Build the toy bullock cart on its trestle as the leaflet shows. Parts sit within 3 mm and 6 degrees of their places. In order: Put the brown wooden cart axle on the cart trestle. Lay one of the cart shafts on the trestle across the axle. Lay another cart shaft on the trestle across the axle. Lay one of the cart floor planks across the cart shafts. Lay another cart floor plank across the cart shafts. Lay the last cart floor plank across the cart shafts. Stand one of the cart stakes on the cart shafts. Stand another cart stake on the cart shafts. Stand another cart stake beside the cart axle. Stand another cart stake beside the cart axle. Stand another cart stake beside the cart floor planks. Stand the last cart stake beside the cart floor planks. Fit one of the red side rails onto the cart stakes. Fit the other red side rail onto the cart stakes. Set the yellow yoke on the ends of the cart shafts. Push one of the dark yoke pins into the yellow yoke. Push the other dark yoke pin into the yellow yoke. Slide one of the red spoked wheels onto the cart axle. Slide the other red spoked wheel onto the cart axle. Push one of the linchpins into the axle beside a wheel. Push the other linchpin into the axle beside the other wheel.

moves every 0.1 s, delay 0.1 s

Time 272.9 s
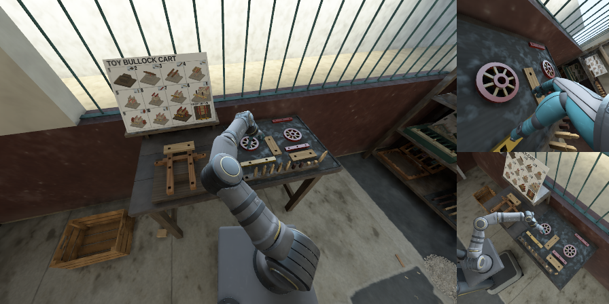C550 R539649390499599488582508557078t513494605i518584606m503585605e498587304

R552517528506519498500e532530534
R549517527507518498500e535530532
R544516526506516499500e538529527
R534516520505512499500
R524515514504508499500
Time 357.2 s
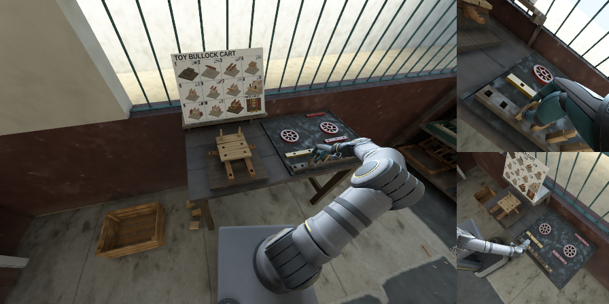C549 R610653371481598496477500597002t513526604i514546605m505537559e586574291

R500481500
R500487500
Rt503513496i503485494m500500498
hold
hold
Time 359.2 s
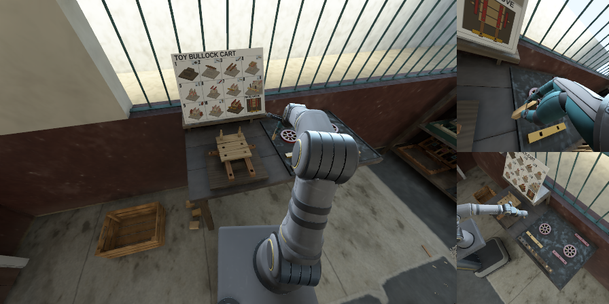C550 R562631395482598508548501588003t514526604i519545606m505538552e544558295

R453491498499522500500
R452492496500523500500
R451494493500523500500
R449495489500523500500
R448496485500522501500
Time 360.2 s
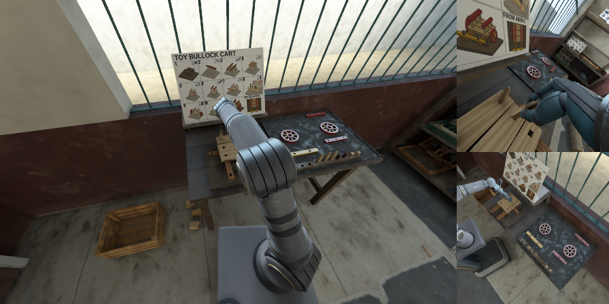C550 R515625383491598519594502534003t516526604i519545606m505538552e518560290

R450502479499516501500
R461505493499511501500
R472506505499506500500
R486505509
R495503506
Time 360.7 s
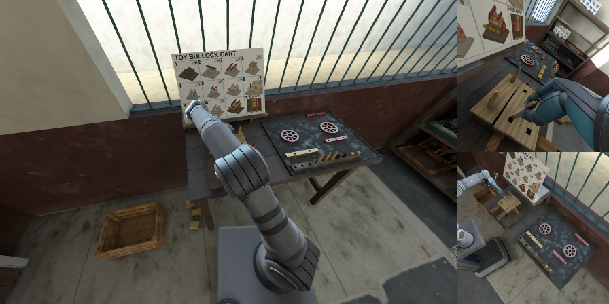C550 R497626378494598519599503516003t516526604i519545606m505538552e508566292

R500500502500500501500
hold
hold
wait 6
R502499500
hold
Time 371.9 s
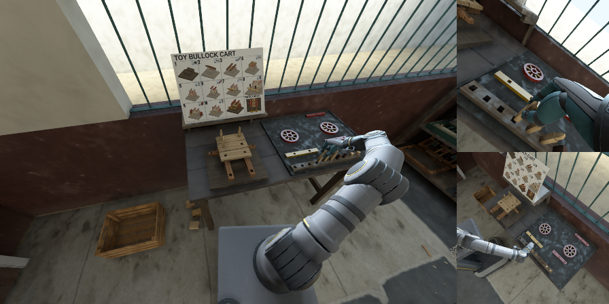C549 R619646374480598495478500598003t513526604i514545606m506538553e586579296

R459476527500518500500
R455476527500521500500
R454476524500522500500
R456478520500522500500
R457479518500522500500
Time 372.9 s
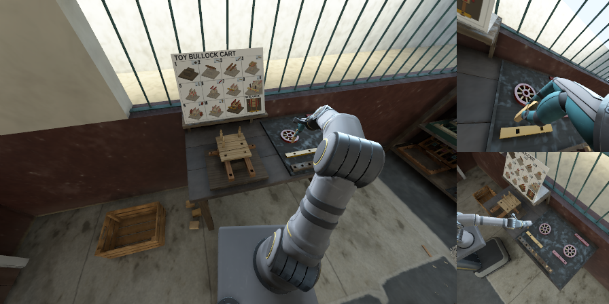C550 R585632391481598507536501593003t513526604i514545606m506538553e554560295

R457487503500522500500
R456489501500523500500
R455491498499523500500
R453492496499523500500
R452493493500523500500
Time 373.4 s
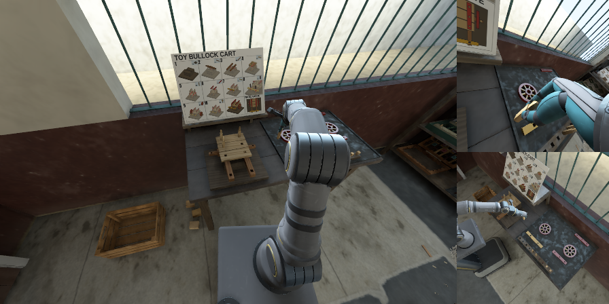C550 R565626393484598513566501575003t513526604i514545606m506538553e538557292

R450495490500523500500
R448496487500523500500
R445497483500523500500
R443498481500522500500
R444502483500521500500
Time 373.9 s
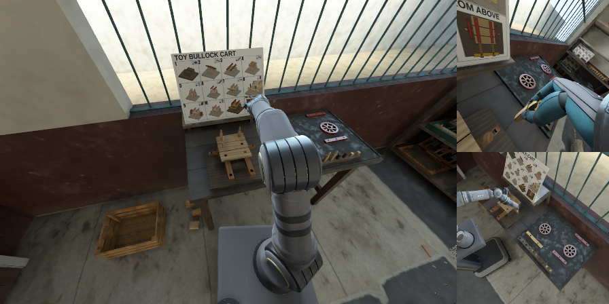C550 R541623388490598518589501545003t513526604i514545606m506538553e526557289

R447506489499519501500
R459511500499514501500
R473513509
R487511510
hold
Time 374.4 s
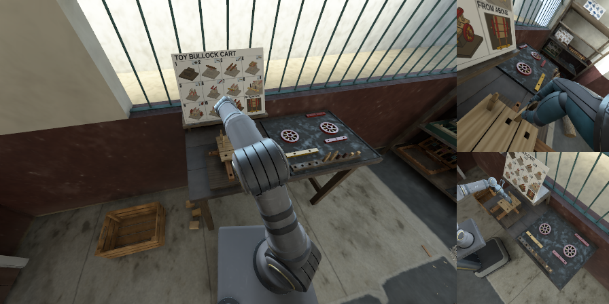C550 R520626385495598520598501521003t513526604i514545606m506538553e515563293

R500501502
hold
hold
R501500500
hold
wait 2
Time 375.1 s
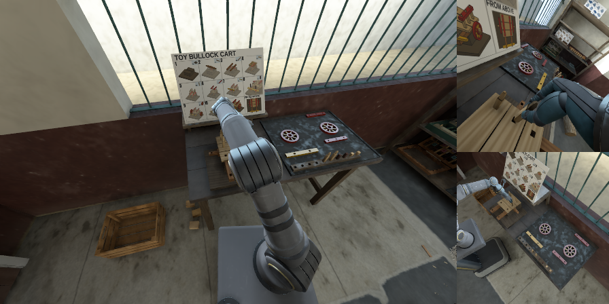C550 R519627386494598519598501521003t513526604i514545606m506538553e514564294

hold
hold
R502499500
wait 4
R501500501500501500500
R501501501501502499500
R501502500
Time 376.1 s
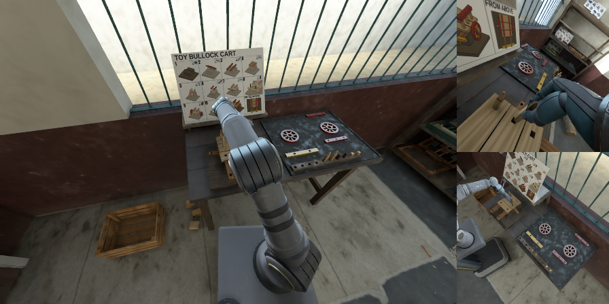C550 R519627386495598519598501520003t513526604i514545606m506538553e514564294

R501503500
R501506500
R501508500
R501509500
R500508499
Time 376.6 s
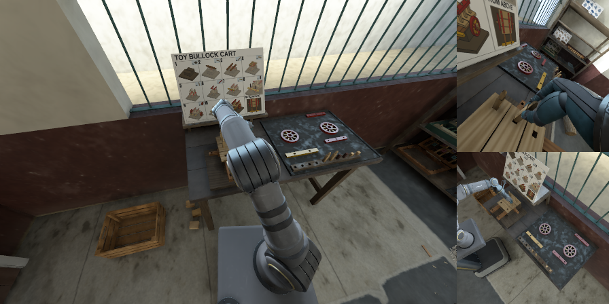C550 R520630386496598520598500519003t513526604i514545606m506538553e514565295

R500508500
R500508500
R501508500
R501507500
R501506500
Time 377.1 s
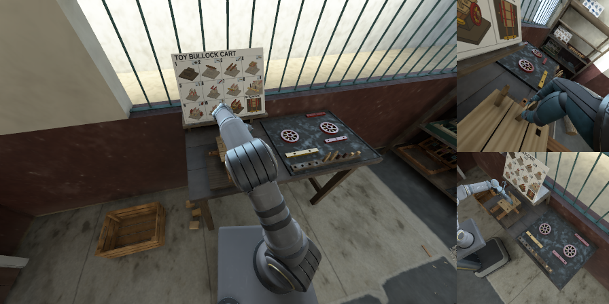C550 R519633386496598520598500519003t513526604i514545606m506538553e513566295

R501504500
hold
hold
R501500500
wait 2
Rt501507498i501493497
R501500500500501500500t499500500i500499500
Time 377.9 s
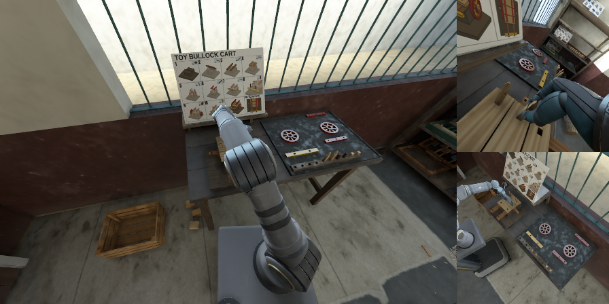C550 R519635386496598520598500519003t513526604i514545606m506538553e512566296

Rt500499500i500501500
Rt500498500i500501500
Rt500498500i500502500
R501498500t501497500i500503500
R501490498t500492500i499512499m500499503
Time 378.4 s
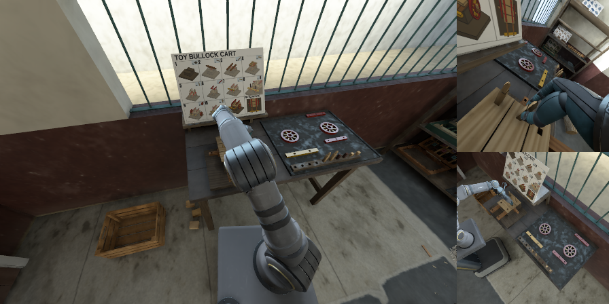C550 R519635386496598520598500518006t512524604i513547606m506538553e512566296

R502480496500499500500t500488500i499516499
R503470497500496500500t500491500m500499507
R506464502499492500500t500496500
R516459510498488499500t500501500m500500505
R527459518498486499500m500500503
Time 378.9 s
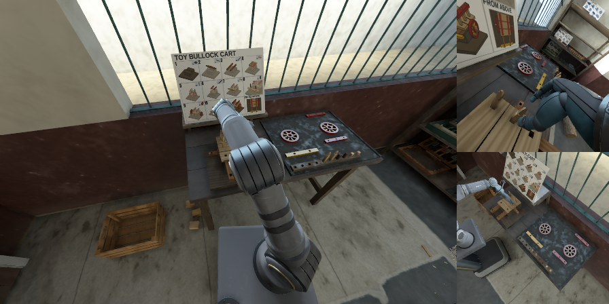C550 R520626385495598520597500523024t512513604i512563605m506536559e515563293

R540469526498484499500
R548483531498482499500
R554497533498481499500m500500501
R556506532499480498500
R556511529499479498500
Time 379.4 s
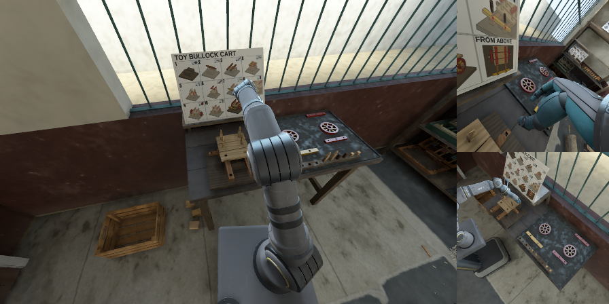C550 R537614396492599515589500546023t512515605i512564605m506536562e524562297

R556513525499478498500
R556513520498478498500
R555514515499478498500
R554515510499478498500
R553515505499478498500
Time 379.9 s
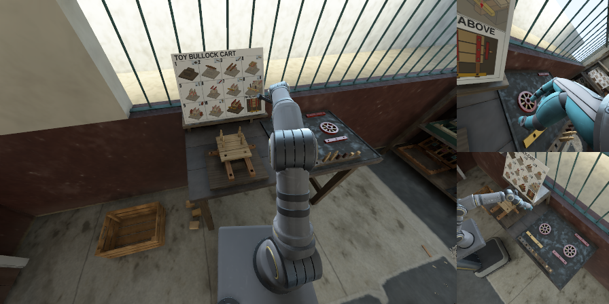C550 R561620407492599508568499573023t512515605i512564605m506536562e536565305

R552515499499478498500
R551516493499478498500
R551517487499478498500
R550517483499478498500
R550517478500478498500
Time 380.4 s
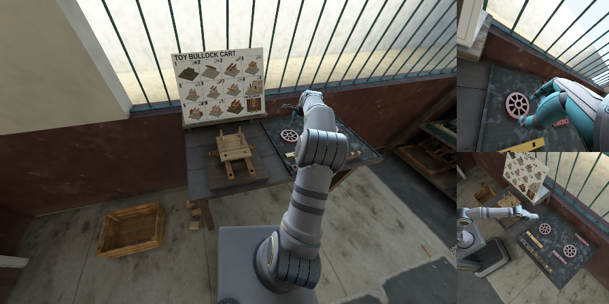C550 R584627406493600504540499592023t512515605i512564605m506536562e553568306

R550517473500477498500
R551518469500478497500
R550518467499479497500
R550518465499480497500
R548518464500481498500
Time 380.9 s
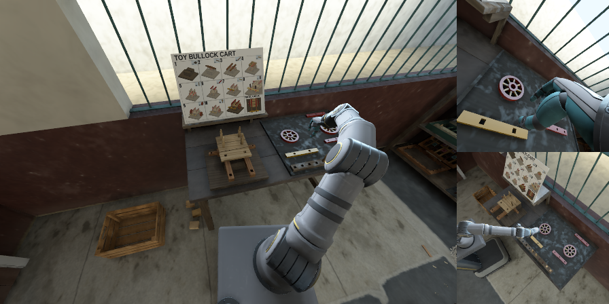C550 R605634395496600501510499599023t512515605i512564605m506536562e571572301

R546517464500483498500
R541516466500485498500
R531516473500489499500
R522516481500492499500
R511511490
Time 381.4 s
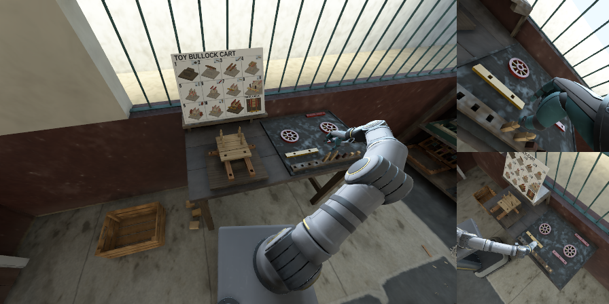C549 R626637377499600501482499598023t512515605i512564605m506536562e583575294

hold
hold
hold
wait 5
R499500501
hold
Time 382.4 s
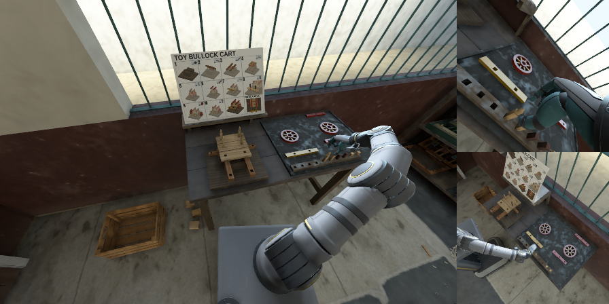C549 R630642376500600501478499598023t512515605i512564605m506536562e588578294

hold
hold
R499508500t500503500i500498500
R499517500500499500500t500505500i500495500
R500524500
R500524500t500505500i500495500
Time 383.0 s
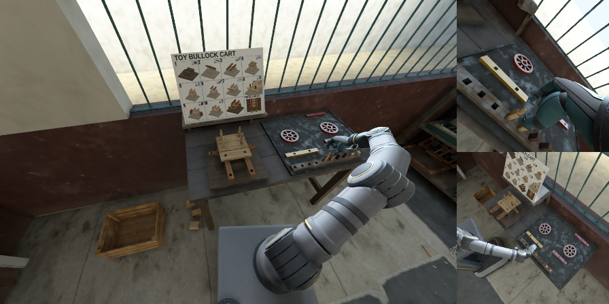C549 R630646375500600501478499598020t512517605i512563605m506536562e588580294

R500521500t500504500i500496500
R499517500t500504500i500496500
R500510500t500504500i500495500
R500504500t500504500i500495500
Rt500504500i500495500
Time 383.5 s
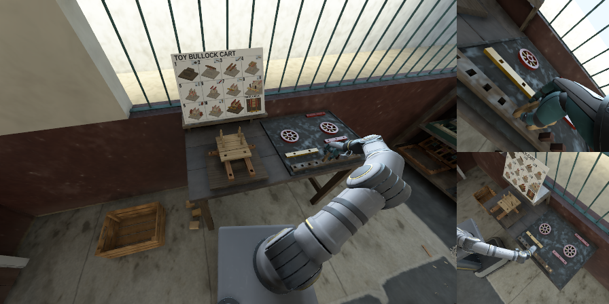C549 R630653376500600501477499597011t513523605i513556605m506536562e590582295

Rt500505500i501495500
Rt500505500i501495500
Rt500505500i501495500
Rt500501500i500499500
Rt501506498i501495498m500500499
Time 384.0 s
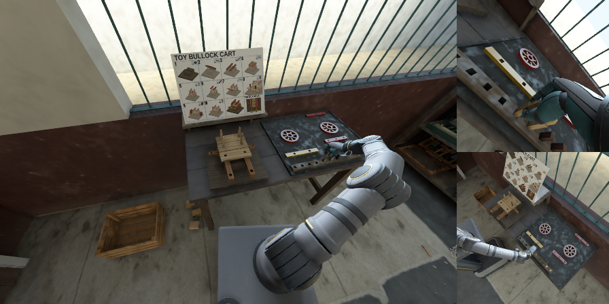C549 R630653376500600501477499597003t513528605i513550606m506536562e590582295

Rt501511496i501490496m500500497
R500499501t501514495i502487495
R500493501m500500497
R500486500i502487495m500500497
R500481500
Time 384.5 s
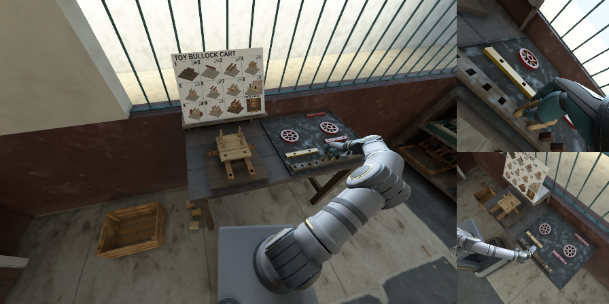C549 R630653376500600500477500597000t513530604i513549605m506536560e590582295

R500481500m500500497
R499487500
hold
Rm500500497
hold
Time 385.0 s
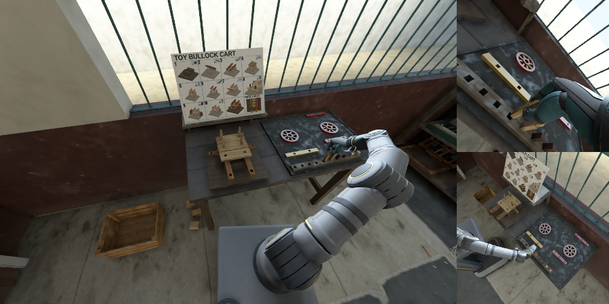C550 R629650376500600501478500597000t513530604i513549605m506536556e588583295

hold
R490493505500502500500
R479486511500506500500m500501499
R463481518500510500500
R453481521500513500500
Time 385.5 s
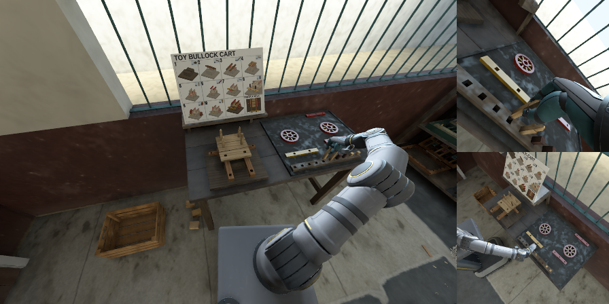C549 R626644376500600501479499598000t513530604i513549605m506537553e584575294

R445481522500515500500
R442481521500517500500
R441481519500519501500
R441481517501520501500
R441481514501521501500
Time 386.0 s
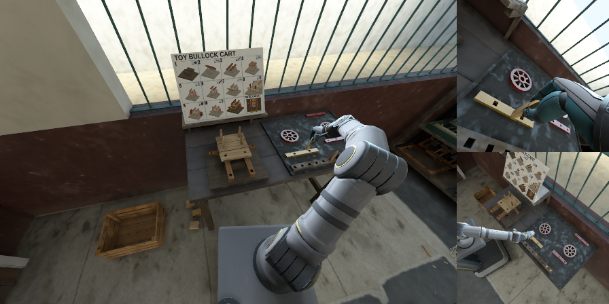C550 R603640387500600501504500600001t513530604i513549605m506538553e569567296

R440482511501522500500
R441483508500523500500
R442485505500523500500
R442486503500523501500
R442488501501523501500
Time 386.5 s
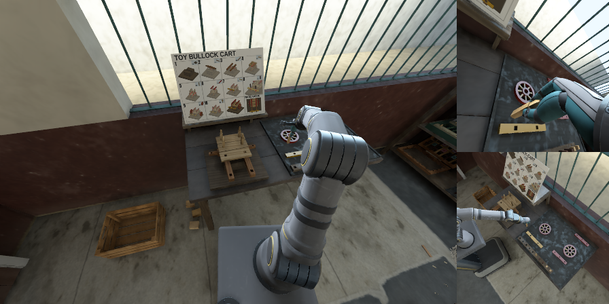C550 R576632391500600502537499593001t513530604i513549605m506538553e547559295

R442489498501523500500
R443491495501522500500
R442492492500522500500
R442493489500523500500
R440495485500523500500
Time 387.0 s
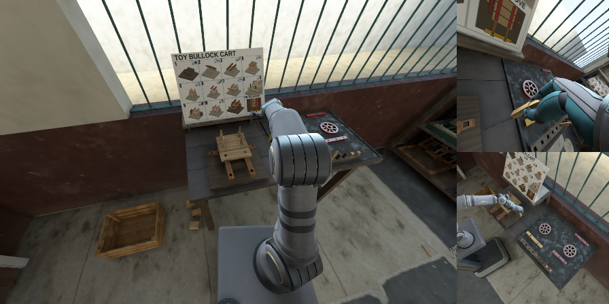C550 R551627390500600503567498575001t513530604i513549605m506538553e531557292

R440496482501523500500
R440498479501522500500
R441498476500521500500
R441499473500519501500
R442499471500518501500
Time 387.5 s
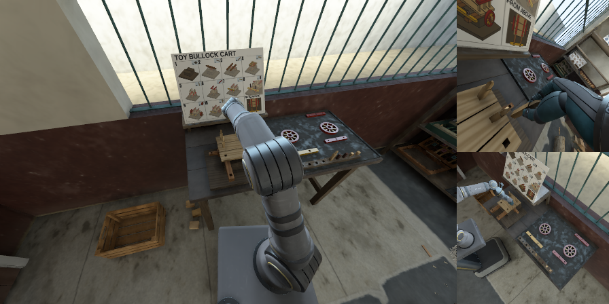C550 R524625381501600505588497547001t513530604i513549605m506538553e519560290

R446500470500516501500
R452500471499514500500
R463504476499511500500
R474507483499508500500
R486507491
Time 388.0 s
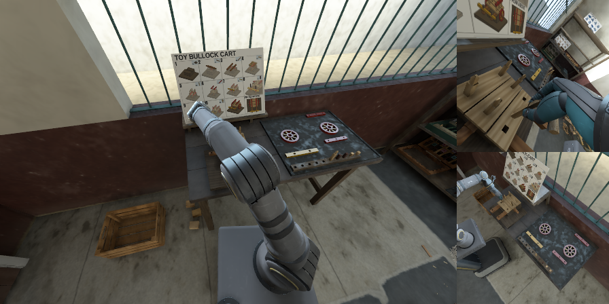C550 R501625369502600505597496525001t513530604i513549605m506538553e511563289

hold
R500501499
hold
hold
hold
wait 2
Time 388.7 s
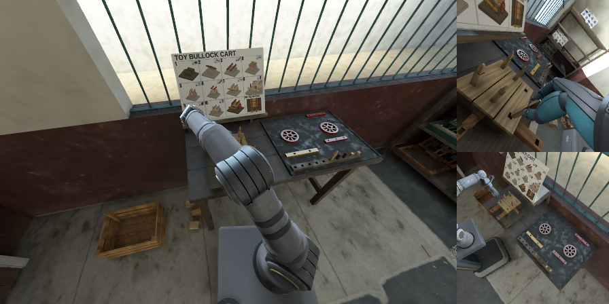C550 R498627366502600504598497522001t513530604i513549605m506538553e509564289

hold
hold
hold
R502499500
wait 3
R501501501
R502502501501501501500
R502503501
R502503500
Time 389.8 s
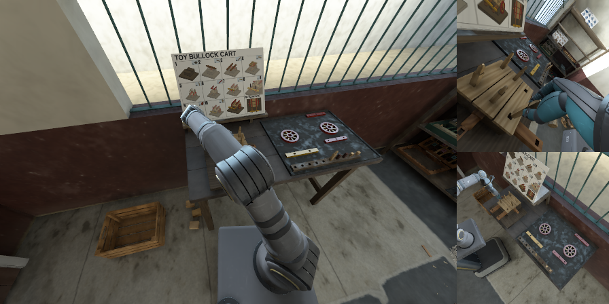C550 R498627366502600504598497522001t513530604i513549605m506538553e509564289

R501505500500501500500
R501508500
R501509501
R501508501
R501507501
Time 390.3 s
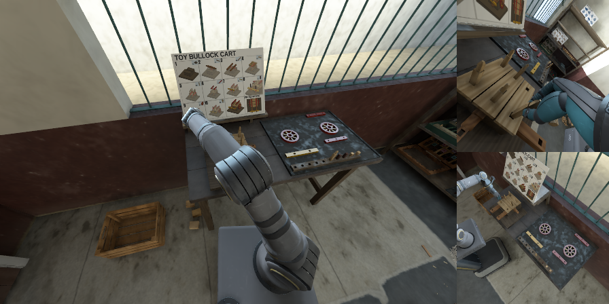C550 R498630366502600505598497520001t513530604i513549605m506538553e508564289

R501508501
R501508501
R501507501
R501506500t502513496
R501504500
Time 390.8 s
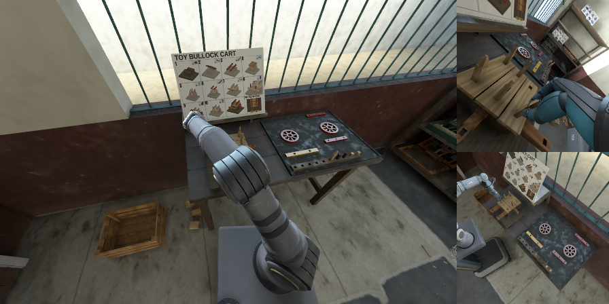C550 R498634367502600505598497520001t512530604i513549605m506538553e508565290

R501502500
hold
hold
Rt502510497i502490497
Rt501503499i501497499
Rt500499500i500501500
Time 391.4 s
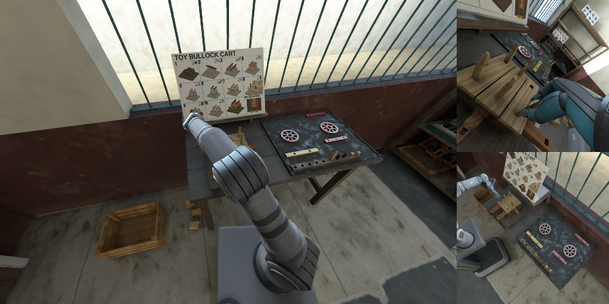C550 R498635366502600505598497520001t513530604i513549605m506538553e507566290

hold
Rt500498500i500502500
R501498500t500498500i500502500
R502490498t500493500i500506500m500500501
R503483494t500489500i499511500m500500502
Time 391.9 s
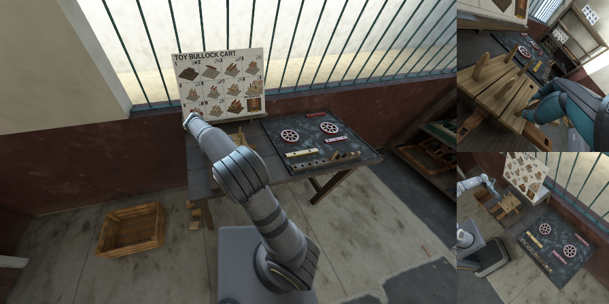C550 R498635366502600505598497520005t513527605i513552605m506538553e507566290

R508483483t500489500i499510500m500500505
R515489472t500492500m500500505
R530496468i500503500m499500505
R545500473501500500500m499500505
R557504488501500500500m500499504
